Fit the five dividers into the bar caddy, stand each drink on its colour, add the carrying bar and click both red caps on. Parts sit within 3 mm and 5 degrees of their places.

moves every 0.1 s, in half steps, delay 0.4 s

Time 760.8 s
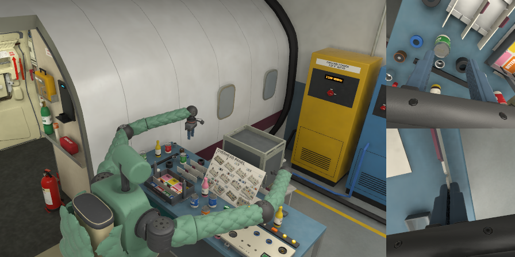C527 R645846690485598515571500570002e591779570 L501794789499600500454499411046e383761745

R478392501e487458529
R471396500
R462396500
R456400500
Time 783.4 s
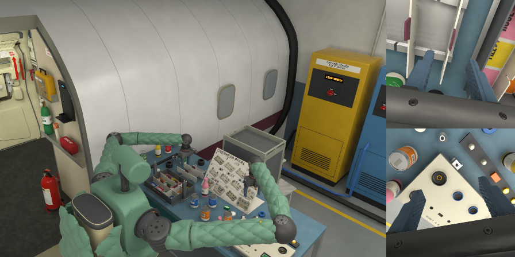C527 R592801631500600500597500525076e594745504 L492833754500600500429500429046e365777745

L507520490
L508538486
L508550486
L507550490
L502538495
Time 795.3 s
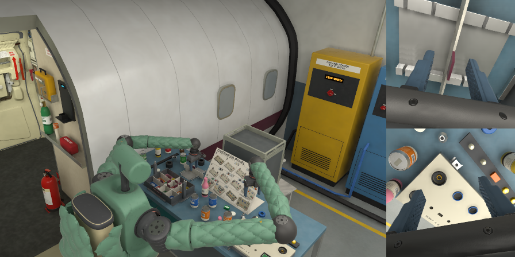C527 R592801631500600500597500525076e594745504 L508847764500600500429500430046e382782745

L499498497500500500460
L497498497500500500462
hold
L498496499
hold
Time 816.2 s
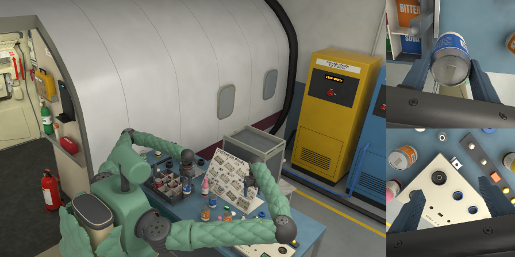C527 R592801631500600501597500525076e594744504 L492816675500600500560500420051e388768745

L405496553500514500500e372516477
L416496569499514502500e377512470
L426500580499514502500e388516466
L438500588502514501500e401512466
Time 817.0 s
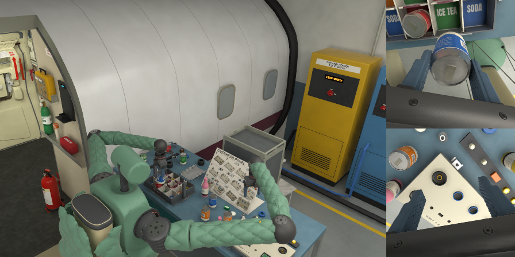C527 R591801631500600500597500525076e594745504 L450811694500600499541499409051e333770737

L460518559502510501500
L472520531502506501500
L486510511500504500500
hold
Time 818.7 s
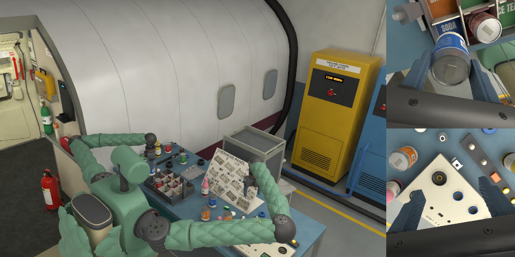C527 R591801631500600500597500525076e594744504 L432817724500600499525499403051e306774724

L500564496
L499562497501500498500
L499550497
L500534496
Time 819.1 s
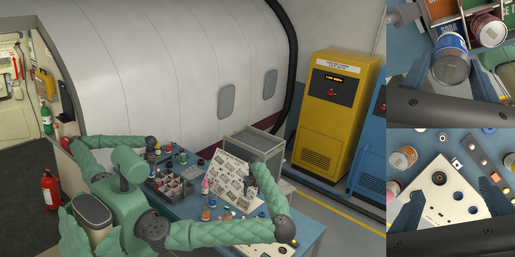C527 R591801631500600500597500525076e594744504 L432824724500600500525500403051e306775724

L502518496
L501508498502500501510
L499502497500500500509
L499498497500500500500
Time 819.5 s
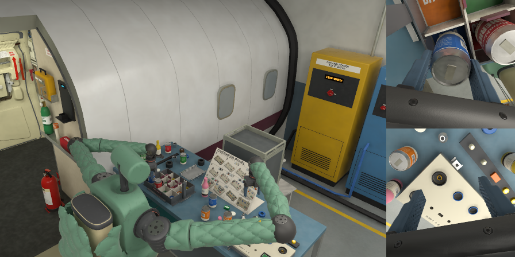C527 R591801632500600500597500525076e594744504 L432838724500600500525500403051e306778724

hold
hold
hold
hold
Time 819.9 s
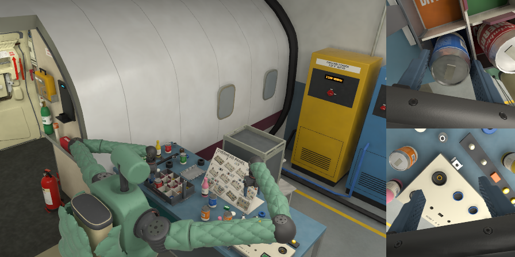C527 R592801631500600500597500525076e594744504 L432842724500600500525500403061e306778724

hold
L500472496e512492508
L497450501e506484507
L489440530e498486499
L477444560e490494493
L467460582
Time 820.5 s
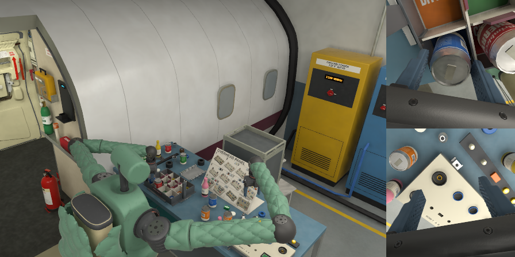C527 R591801631500600500597500525076e594744504 L432841724500600500525500403060e306778724

L463478595500500500516
L462488597
L461492599
L461494601
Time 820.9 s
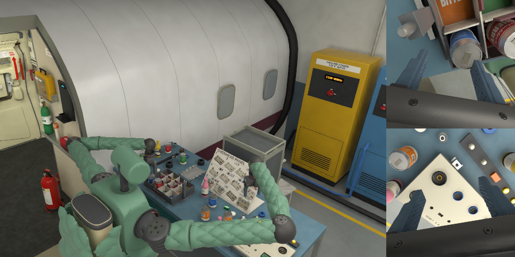C527 R592801631500600500597500525076e594745504 L429830733500600501525501403060e303775722

L461494599
L462494597
L463496600
L465498596
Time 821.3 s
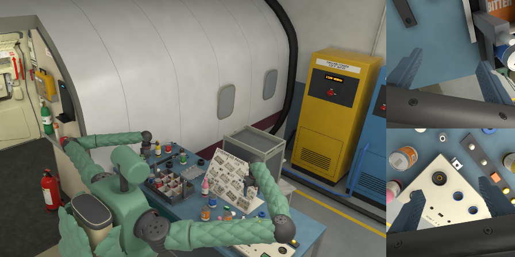C527 R591801632500600500597500525076e594745504 L420828756500600500525500403076e299775719

L464496598
L464496593
L467496586e529498522
L474496567e529498522
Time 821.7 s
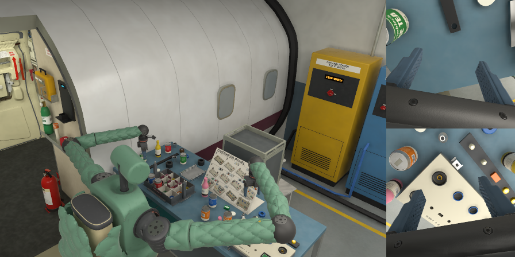C527 R591801631500600500597500525076e594745504 L412828778500600500525500403076e299776719

L482496549e526500521
L492496523e519502515
L498494504500500500500
L499494497
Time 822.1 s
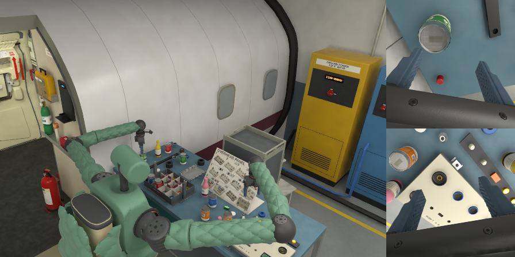C527 R591801632500600500597500525076e594744504 L404828798500600500525500403076e302776721

hold
L502498496
L507512499
L513528500502500501500
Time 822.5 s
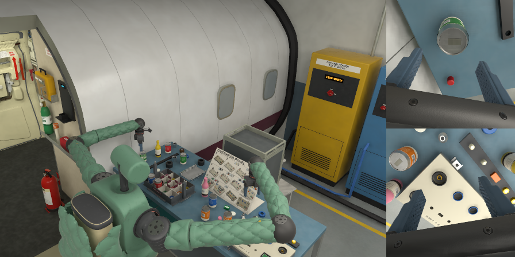C527 R591801631500600500597500525076e594745504 L402828803500600499525499403076e304775723

L517544501
L517552501
L510544498
L503530497
L500514496
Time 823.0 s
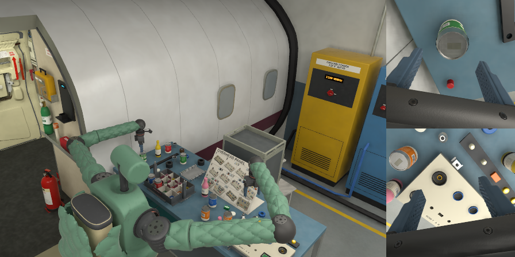C527 R591801631500600500597500525076e594744504 L404831804500600500525500403076e305776723

L500504496
L499500497
hold
hold
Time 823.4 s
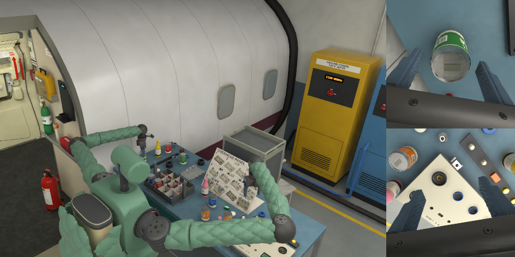C527 R591801632500600500597500525076e594744504 L406842804500600500525500403076e307778725

L499496497500500500469
hold
hold
hold
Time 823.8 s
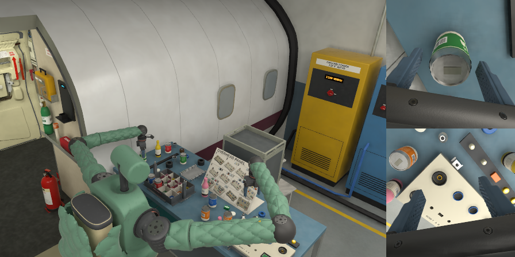C527 R591801631500600500597500525076e594744504 L406843804500600500525500403076e307778725

hold
hold
L502496496502500501491
hold
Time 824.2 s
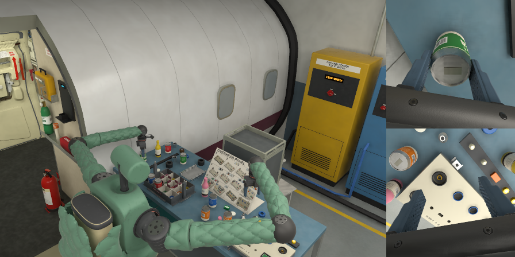C527 R591801631500600500597500525076e594744504 L406843804500600500525500403052e307778725

L500496496500500500500
L499496497
hold
L499492497
L499472497
L502446496
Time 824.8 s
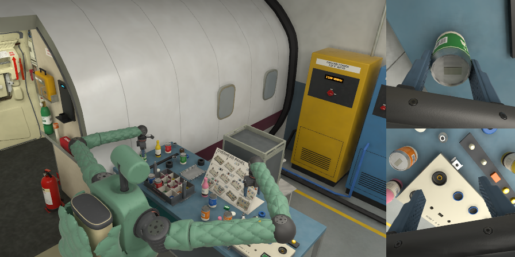C527 R591801631500600500597500525076e594744504 L406843804500600501525501403051e307778725

L509418489
L520404476500502500500
Re502500514 L544414461500504500500e529484518
L570440448500506500500
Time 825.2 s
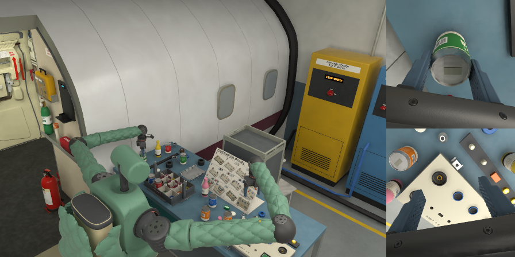C527 R591801632500600500597500525076e594745504 L406841804500600500525500403051e307778725

L587460445500508500500
L595474442500508500500
L591482440500508500500
L589484435500508500500e563496531
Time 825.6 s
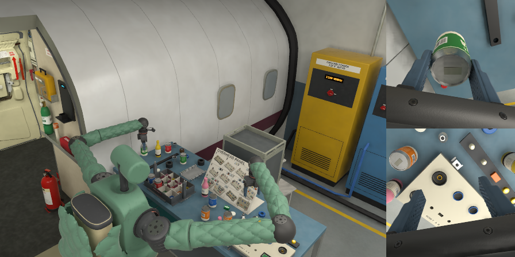C527 R591801631500600500597500525076e594744504 L411824800500600500524500403051e308775725

Re503506517 L583486428498508499500e560494527
L576490420498508499500e553500524
L561494409500508500500e546500519
L549494403500508500500
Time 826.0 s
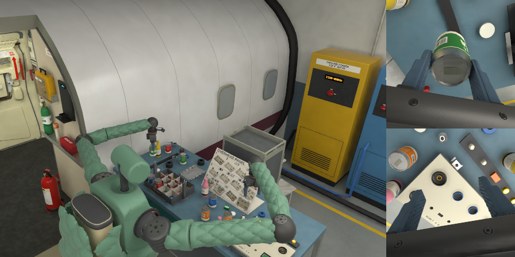C527 R592801632500600500597500525076e594744504 L431818788499600501518501402051e318774731

L534496397501508498500
L523496392498508499500
L514496388498508499500
L510496390498508499500
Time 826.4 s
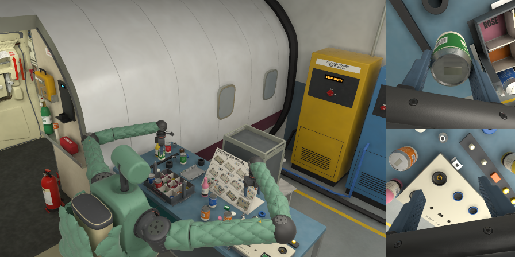C527 R592801632500600500597500525076e594745504 L448817771499600500512500401051e326773735

L511496393500508500500e523498508
L513496400500508500500e528498511
L514496425498506499500e528498511
L514496445498504499500
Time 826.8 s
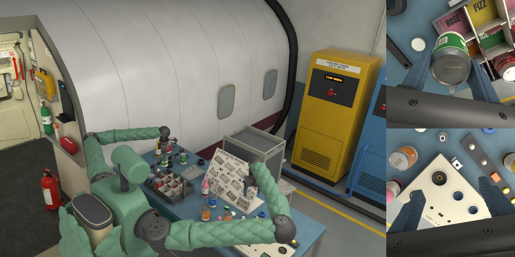C527 R591801631500600500597500525076e594745504 L454817748500600500506500400051e328773736

L507496470
L501496489
hold
hold
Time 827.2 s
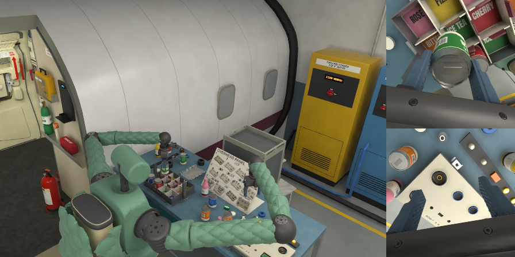C527 R592801631500600500597500525076e594745504 L456817727500600500500500400051e331773737

L501514498
L501534498
L499552497
L499564497
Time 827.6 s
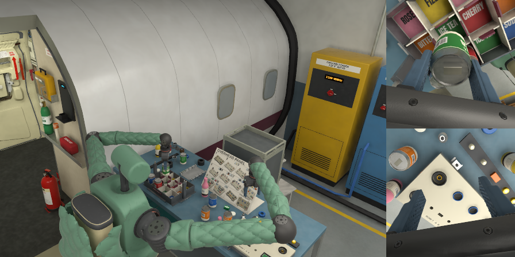C527 R592801631500600500597500525076e594745504 L457817724500600500500500400051e332773737

L499566497
L499564497
L499552497e514514504
L499536497
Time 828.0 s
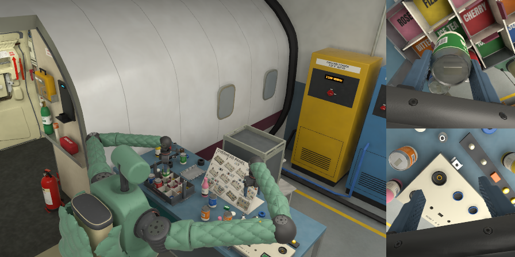C527 R592801631500600500597500525076e594745504 L458824724500600500500500400051e332775737

L499518497
L499508497499500502510
L499502497501500503509
hold
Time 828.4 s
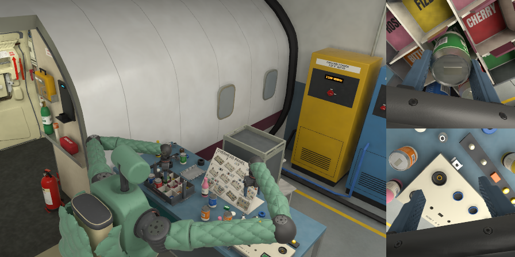C527 R591801631500600500597500525076e594745504 L458839724500600500499500400051e332779737

hold
hold
hold
L499474497
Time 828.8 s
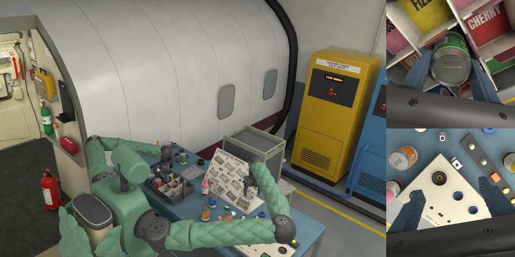C527 R591801631500600500597500525076e594745504 L458842724499600500500500400057e332780737

L501450503
L509438524500498500500
L518436548500496500500
L527452572500494500500e532484512
L530474588500494500516
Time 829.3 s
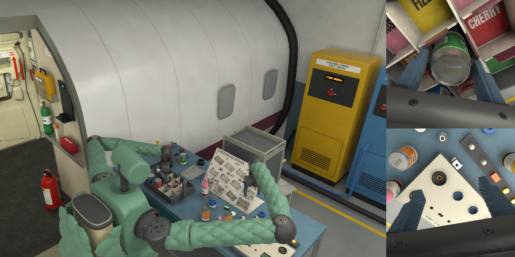C527 R592801631500600500597500525076e594745504 L458840724499600500499500400060e332780737

L532488594501494498500
L533496596501494498500
L532498594500494500500
L534498595502494501500e561498517
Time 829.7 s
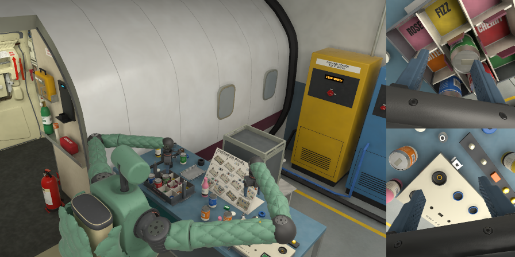C527 R592801631500600500597500525076e594745504 L461828734499600500502500400060e335776738

L534498595503492499500
L533498596503492499500
L533498596503494499500
L534498595502494501500
